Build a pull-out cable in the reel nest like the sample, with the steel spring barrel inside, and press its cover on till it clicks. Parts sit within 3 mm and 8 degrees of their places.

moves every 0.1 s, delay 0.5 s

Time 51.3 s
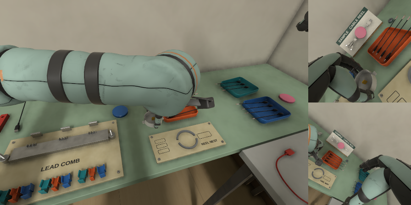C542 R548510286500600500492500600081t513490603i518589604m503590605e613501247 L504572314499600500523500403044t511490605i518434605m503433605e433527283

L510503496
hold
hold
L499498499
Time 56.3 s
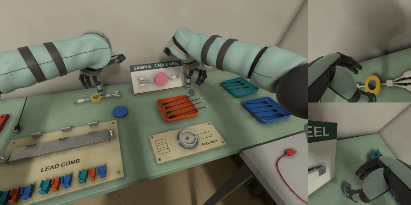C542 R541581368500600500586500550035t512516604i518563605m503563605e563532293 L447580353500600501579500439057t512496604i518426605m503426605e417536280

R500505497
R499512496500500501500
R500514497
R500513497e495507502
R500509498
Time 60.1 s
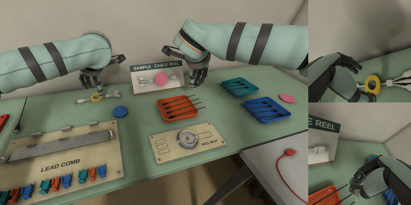C542 R536570349500600501566500575015t513526604i518555605m503553605e581519285 L447580353500600501579500439057t512496604i518426605m503426605e417536280

R489508458499482500500
R489509461499483500500
R490511465499484500500
R493511473499487500500
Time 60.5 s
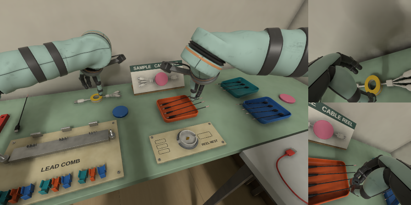C542 R532570333499600501546500589015t513526604i518555605m503553605e589516281 L447580353500600501579500439057t512496604i518426605m503426605e417536280

R495509481499491500500
R497505489499495500500
hold
hold
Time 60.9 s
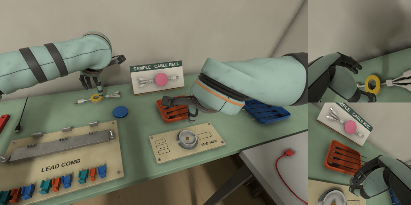C542 R527575314500600501518499598015t513526604i518555605m503553605e596519278 L447580354500600501579500439057t512496604i518426605m503426605e417536281

hold
Rt500510497i499492498m501496498
R500499499
R500503497
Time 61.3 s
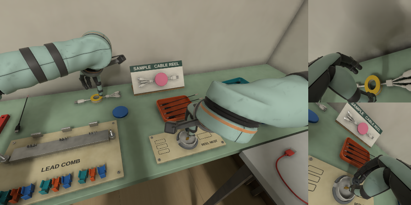C542 R525578309500600500509500600015t513526604i518555605m503553605e597520278 L447580354500600501579500439057t512496604i518426605m503426605e417536281

R501507496
R501508497
R501507497
R500506498
R499505499
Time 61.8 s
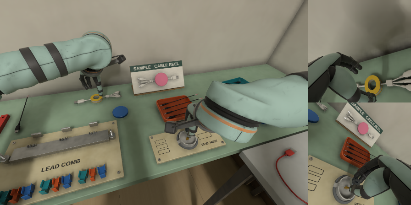C542 R525579308500600499509501600015t512526604i517555605m504553605e597520278 L447580354500600501579500439057t512496604i518426605m503426605e417536281

R500504499
R500503499
hold
hold
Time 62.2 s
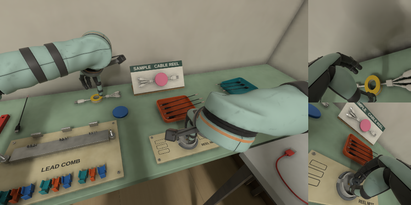C542 R526582308500600499509501600015t512526604i517555605m504553605e597522279 L447580354500600501579500439057t512496604i518426605m503426605e417536281

hold
Rt500505499i500496499m500498500 L500505498t500499500i500501500
Rt500499500i500499500m500499500 L500513498
Ri500501500m500501500 L500514498499500500500
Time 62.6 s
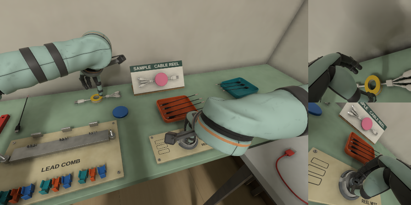C542 R526585308500600499509501600015t512526604i517555605m504553605e597523279 L447580354500600501579500439057t512496604i518426605m503426605e417536281

R500497499t500498500i500502500m500502500 L500512499
R500491498i500502500 L500509499
R502484499 L500506498
R511480504501502500500
R522478510501504500500t500499500i500499500
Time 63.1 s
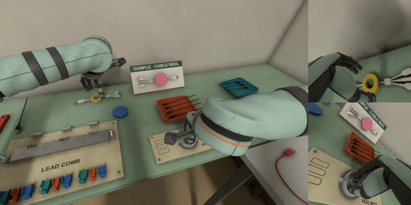C542 R526585308500600500509501600017t512525605i518555605m504554605e597523279 L447583353500600501579500439056t512495604i518426605m503426605e417538281

R534482514500505500500m500501500
R542487518500506499500
R545490520500507499500t501499500
R546493520500508500500
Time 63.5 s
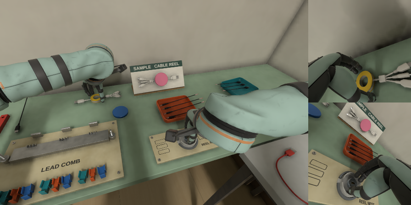C542 R526581308500600499509501600020t512523605i518557605m504555605e598521278 L447588353500600500579500439056t512495604i518427605m503426605e417540281

R546495520500508499500
R546496520500507499500
R546498520500507499500
R546499520501507499500
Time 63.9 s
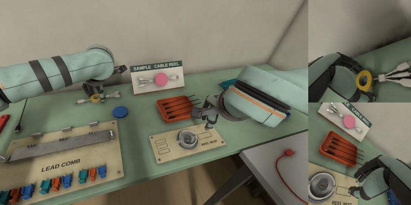C542 R542574316500600500517500598021t512523605i518556605m504556605e611520267 L447588353500600500579500439056t512495604i518427605m503426605e417540281

R545499521501507499500
R545499520501507499500
R546500520501507499500
R545501520500507499500
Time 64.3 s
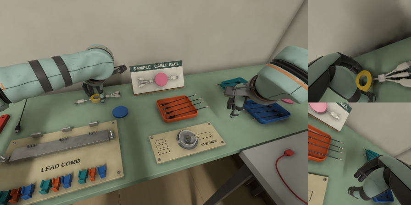C542 R563572325500600499529501596022t513522605i518556605m504556605e619523258 L447588353500600500579500439056t512495604i518427605m503426605e417540281

R545503520500507499500
R545503520501507500500
R545503520501507499500
R544504520501508499500
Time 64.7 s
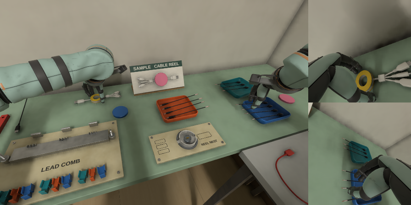C542 R581573334500600499537500593022t513522605i518556605m504556605e621524254 L447588353500600500579500439056t512495604i518427605m503426605e417540281

R543506521501508499500e491504517
R543506520501507499500
R540506519501506499500
R537508517500506499500
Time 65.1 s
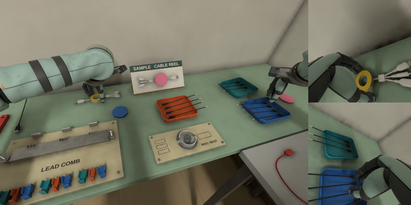C542 R602575343500600499547501588022t513522605i518556605m504556605e622526253 L447588353500600500579500439056t512495604i518427605m503426605e417540281

R529507513500505499500
R519504510501503499500
R508501505501502499500
R501499500
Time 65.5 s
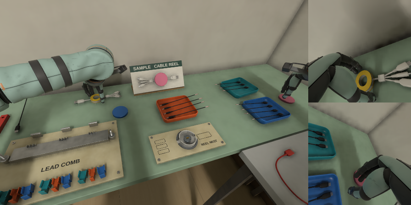C542 R625578353500600499558501582022t513522605i518556605m504556605e619529260 L447588353500600500579500439056t512495604i518427605m503426605e416540281

hold
hold
hold
hold
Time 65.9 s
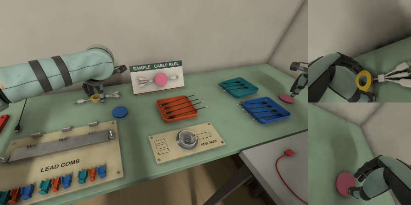C542 R637581359501600499563501578022t513522605i518556605m504556605e615532266 L447588353500600500579500439056t512495604i518427605m503426605e416540281

R497498499 L498499499
hold
hold
hold
R499498499 Lt500494500i500505500m500505500
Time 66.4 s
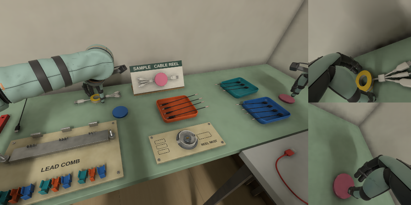C542 R637582359501600499563500577022t513522605i518556605m504556605e615533266 L447588353500600500579500439056t512495604i518427605m503426605e416540281

hold
Lt500494500i500505500
Lt500495500i500505500m500505500
Lt500496500i500505500m500505500
Lt500496500i500505500m500505500
Lt500496500i500505500m500505500
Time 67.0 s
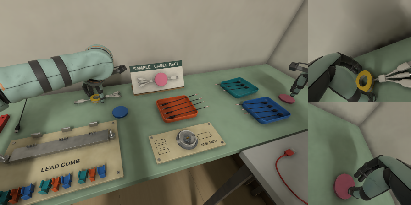C542 R637582360501600499563500577022t513522605i518556605m504556605e615533266 L447589353500600500579500439054t512494604i518427605m503427605e416540281

Lt500501500i499500500m500505500
Lt500498500i500502500m501500500
Lt501493499i500504499m500501499
Lt501487499i500507499m500501499
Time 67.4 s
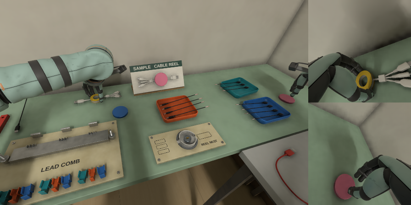C542 R637582360501600499563500577022t513522605i518556605m504556605e615533266 L447589353500600500579500439041t513487604i518434605m503433605e416540281

Lm500503499
Li499507499m500504500
Li499508498
Lt500489498i500508499m500505499
Li500508499
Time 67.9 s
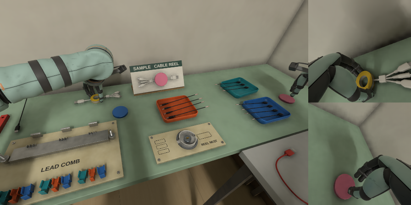C542 R637582360501600499563500577022t513522605i518556605m504556605e615533266 L447589353500600500579500439037t513486604i518436605m503436605e416540281

hold
L499494498
L499487498
L502482497501502500500
L506480494501505500500
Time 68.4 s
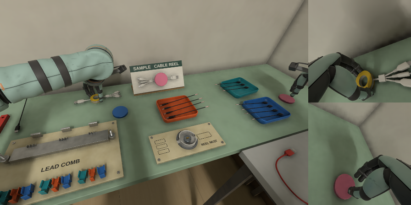C542 R637582360501600499563500577022t513522605i518556605m504556605e615533267 L447589353500600500579500439037t513486605i518436605m503436606e416540281

L508483493500509500500
L509488494499514500500
L509491494500517500500
L508492493500518500500
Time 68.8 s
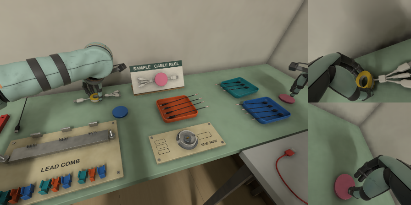C542 R637582360501600499563500577022t513522605i518556605m504556605e615533266 L447586353500600500579500439037t512486605i518437605m503437605e416539281

L508493492500518500500
L509493493500518500500
L510494493500518500500
L510494493500518499500
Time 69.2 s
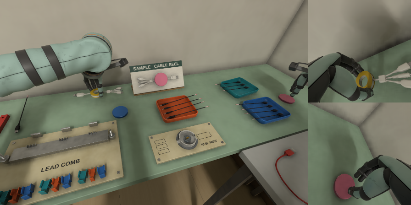C542 R637582360501600499563500577022t513522605i518556605m504556605e615533267 L451579351500600500567500426037t512486605i518437605m503437605e413537279

L510495492500519499500
L510495492500518500500
L510495492499518500500
L510495492499518500500
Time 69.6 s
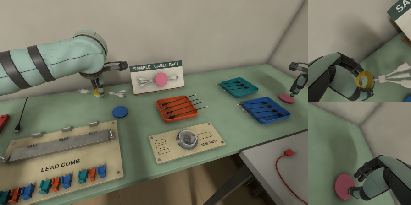C542 R637582360501600499563500577022t513522605i518556605m504556605e615533267 L454577349499600500547501412037t512486604i518437605m503437605e409537278

L510496492500518500500
L511496492500518499500
L511496492500518499500
L511497492500518500500
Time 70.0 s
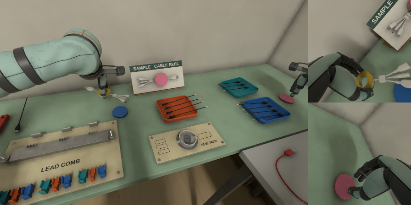C542 R637582360501600499563500577022t513522605i518556605m504556605e615533267 L459576346499600500521500402037t512486605i518437605m503437605e405539276

L511497492500518500500
L512497491500518500500
L512497491500518499500
L512497491500518500500
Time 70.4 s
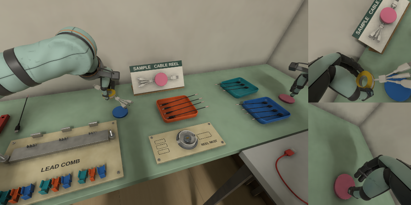C542 R637582360501600499563500577022t513522605i518556605m504556605e615533267 L464574343499600500493500400037t512486604i518437605m503437605e403541275

L512497491500518500500
L513497491500518500500
L513497491499518500500
L513498491499518500500
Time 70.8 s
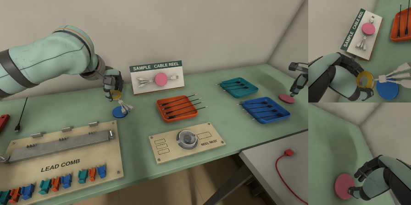C542 R637582360501600499563500577022t513522605i518556605m504556605e615533267 L470573340499600500465500406037t512486604i518437605m503437605e403543275

L513498491500518499500
L513498490500518499500
L514498490500518500500
L515499490500518500500
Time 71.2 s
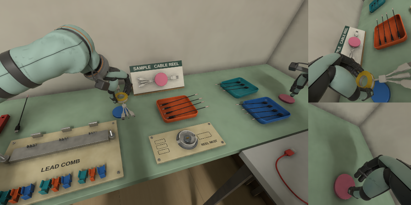C542 R637582360501600499563500577022t513522605i518556605m504556605e615533267 L477573336499600500438500422037t512486605i518437605m503437605e404546276

L515499490500518500500
L515498490500518500500
L515498489500518500500
L515499489500518500500
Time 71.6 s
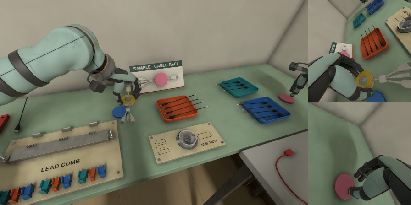C542 R637582360501600499563500577022t513522605i518556605m504556605e615533267 L483573332499600500418500442037t512486604i518437605m503437605e408549278

L516499489500518500500
L517499489500518499500
L517500488500518499500
L517500488500518500500
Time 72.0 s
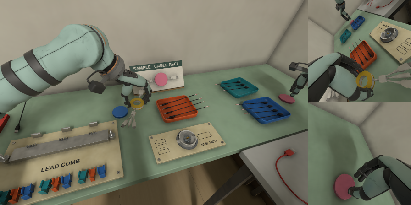C542 R637582360501600499563500577022t513522605i518556605m504556605e615533267 L489573329499600500407499464037t512486604i518437605m503437605e412550279

L518500488500518500500
L519501487500518500500
L520501487500518500500
L520501486500518500500
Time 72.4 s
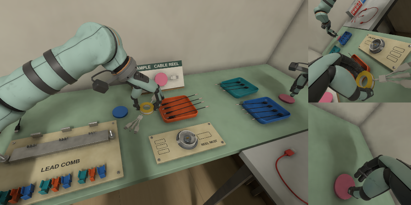C542 R637582360501600499563500577022t513522605i518556605m504556605e615533267 L497573324499600500400500492037t512486604i518437605m503437605e419552282

L521502486500518500500t502488498i499507499m501503499
L522502485500518500500
L523502485500517500500
L522504485501516500500
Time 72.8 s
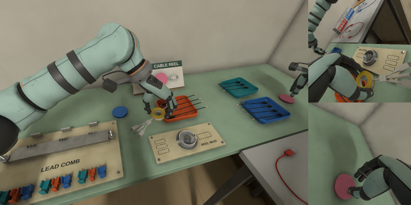C542 R637582360501600499563500577022t513522605i518556605m504556605e615533267 L505574319500600500402500520037t512486604i518437605m503437605e428552284

L519504487501514500500
L515503489500511500500
L509502492500506500500
L503500496
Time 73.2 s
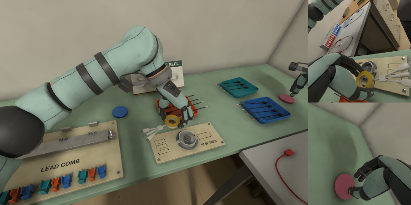C542 R637582360501600499563500577022t513522605i518556605m504556605e615533266 L515575314500600500412500547037t513486604i518436605m503436605e440552285

hold
hold
L500502499500501500500t500489498
L500506499500502500500
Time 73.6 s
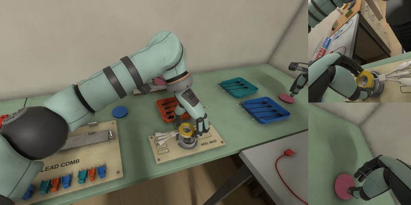C542 R637582360501600499563500577022t513522605i518556605m504556605e615533267 L524578309499600501424499565037t514486604i518436605m503436605e451552285

L500507498500502500500
L499507498
L499506499
L499504499
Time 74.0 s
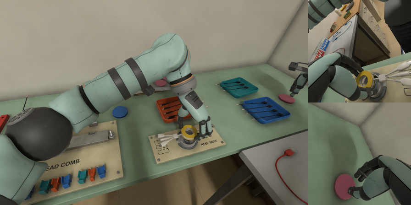C542 R637582360501600499563500577022t513522605i518556605m504556605e615533267 L525578308499600501425499566037t514486604i518436605m503436605e452552285

L499502499
L499501499
hold
L499500498
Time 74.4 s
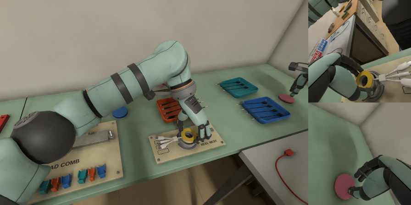C542 R637582360501600499563500577022t513522605i518556605m504556605e615533267 L525582308499600500426499568037t513486604i518436605m503436605e453554285

hold
hold
Rt500498500i500503500m500503500 L499499499500501500500t499491499i500505499m500502500
R498498498t500492500i500508500m500508500 Lt500497500i500502500m500501500
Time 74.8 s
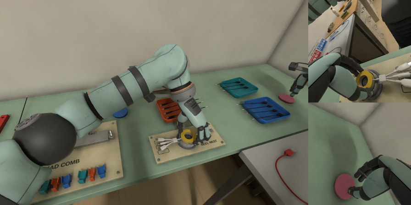C542 R637582360501600499563500577022t513522605i518556605m504556605e615533267 L526584308499600500426499568037t513486604i518436605m503436605e453555284

R497504499t500487500i500514500m500513500 Lt500501500i500499500m500499500
R496509499t500483500i500517500m500517500 L499498498t500501500
R496511499t500485500i500514500m500514500 L499492499t500502500i500498500m500497500
R497510499 L498484499500499500500t500502500i500497500m500497500
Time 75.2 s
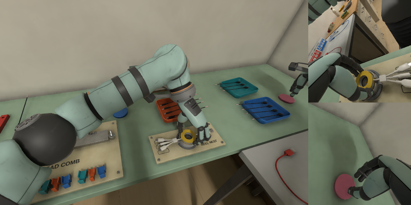C542 R637582360501600499563500577022t513522605i518556605m504556605e615533267 L526584308500600500426499568037t513486604i518437605m503437605e453555284

R498507498 L496478499501495500500t500503500i500496500m500496500
R499504498 L494475501501490500500t500502500i500496500
R499501498 L490474504500486499500t500501500
R498500499 L485473506499484499500i500499500
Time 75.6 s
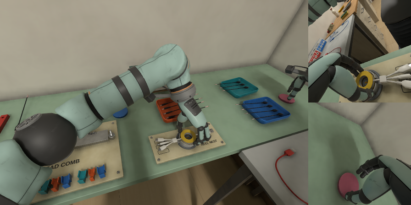C542 R636585360501600499563500577050t513509605i518571606m504571605e615534267 L526583308499600500427499568040t513488605i518435606m503436605e453555284

R498500499 L481476509500483500500
L479479511500483500500
L477482512500483500500
L475485513500483500500
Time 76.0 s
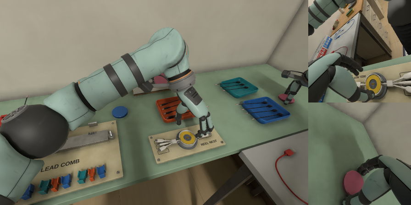C542 R635589360501600499563500577063t513501605i518577606m504577605e615535267 L524574309499600501420499560047t513491605i518431606m503432605e450551285

L473489514500483500500
Ri500501500 L473491515500483500500
Rm500501501 L473493515500483500500
L472495514500483500500
